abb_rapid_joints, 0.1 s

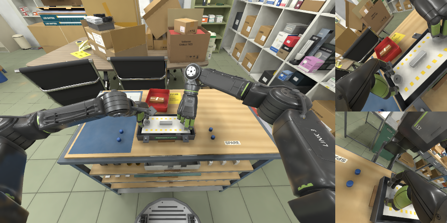R joints 86 22 -89 72 120 -104 -113, 443 -99 67, 1 1 -100, -97 23 -1, 33, tips 14 21 125, 24 69 125, 6 70 125, -10 40 66, -21 39 59. L joints 74 44 -77 123 49 -81 64, 459 110 69, 0 0 -100, -97 22 0, 34, tips 17 -21 125, 24 -70 125, 6 -70 125, -10 -40 66, -22 -39 59. Torso joints 381. Base. Head 0 46. Camera 102 -1 501, 69 0 -72, 0 -100 0
T_ROB_R: MoveAbsJ [86.3,22.1,-88.6,71.9,120.3,-104.3,-112.8], vmax, fine, tool0;
T_ROB_R: g_MoveTo 33.2;
T_ROB_R: Set_thumb [14.1,21.4,124.7];
T_ROB_R: Set_index [23.8,69.2,125.3];
T_ROB_R: Set_middle [6.5,70.1,125.0];
T_ROB_R: Set_ring [-9.9,39.9,65.6];
T_ROB_R: Set_little [-21.4,38.8,59.5];
T_ROB_L: MoveAbsJ [74.0,44.5,-76.5,122.8,48.7,-80.7,63.9], vmax, fine, tool0;
T_ROB_L: g_MoveTo 34.4;
T_ROB_L: Set_thumb [16.6,-20.7,124.5];
T_ROB_L: Set_index [23.5,-69.9,125.2];
T_ROB_L: Set_middle [6.2,-70.2,125.2];
T_ROB_L: Set_ring [-9.7,-39.8,65.8];
T_ROB_L: Set_little [-21.5,-38.9,59.4];
Set_torso [381.1];
Set_base [0.0,0.0,0.0];
Set_head [-0.1,46.0];

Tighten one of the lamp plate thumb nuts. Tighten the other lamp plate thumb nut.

T_ROB_R: MoveAbsJ [86.3,16.6,-88.8,62.2,119.4,-106.3,-116.5], vmax, fine, tool0;
T_ROB_R: g_MoveTo 31.8;
T_ROB_R: Set_thumb [16.0,23.5,123.7];
T_ROB_R: Set_index [23.7,70.4,125.1];
T_ROB_R: Set_middle [6.4,70.6,125.2];
T_ROB_R: Set_ring [-10.0,39.9,65.8];
T_ROB_R: Set_little [-21.1,38.8,59.1];
T_ROB_L: MoveAbsJ [73.3,42.7,-77.1,126.3,46.8,-83.8,67.9], vmax, fine, tool0;
T_ROB_L: g_MoveTo 30.6;
T_ROB_L: Set_thumb [14.6,-23.7,124.4];
T_ROB_L: Set_index [23.5,-69.7,125.1];
T_ROB_L: Set_middle [6.5,-70.3,125.1];
T_ROB_L: Set_ring [-9.8,-39.9,65.8];
T_ROB_L: Set_little [-21.4,-38.8,59.5];
Set_torso [382.3];
Set_base [0.1,0.1,0.0];
